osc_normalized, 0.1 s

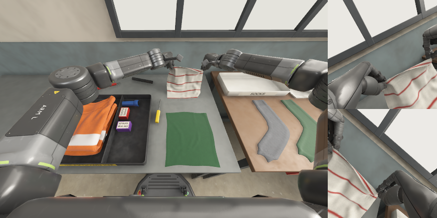R 706 -249 167, 36 5 -93, 92 13 37, 0, tips 15 42 124, 26 50 126, 5 42 122, -10 43 56, -22 42 51. L 706 -50 176, 32 -31 -90, -92 13 -37, 0, tips 15 -43 124, 22 -50 126, 4 -47 125, -13 -47 122, -27 -49 109. Base. Head 0 50. Camera 96 -1 560, 60 0 -80, 0 -100 0

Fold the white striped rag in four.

[0.001, 0.000, 0.015, 0.001, -0.006, 0.000, 0.99, 0.000, 0.000, 0.000, 0.000, 0.000, 0.000, 0.000, 0.000, 0.000, 0.000, 0.000, 0.000, 0.000, 0.000, 0.000, -0.002, 0.000, 0.011, 0.000, 0.000, 0.000, 1.00, 0.000, 0.000, 0.000, 0.000, 0.000, 0.000, 0.000, 0.000, 0.000, 0.000, 0.000, 0.000, 0.000, 0.000, 0.000, 0.000, 0.000, 0.000, 0.000, 0.000]
